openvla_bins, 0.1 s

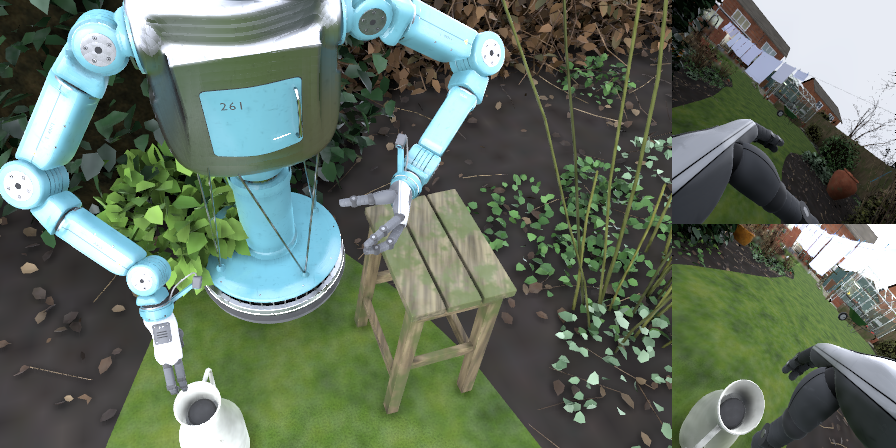R -335 304 1071, -1 65 76, 22 74 -63, 86, tips 15 -4 124, 21 98 125, 4 97 126. L 41 -1 953, -92 33 -20, -38 -70 60, 96, tips 15 12 123, 21 -106 124, 4 -106 125. Camera 1491, 0 -65 -76

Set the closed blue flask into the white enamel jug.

done
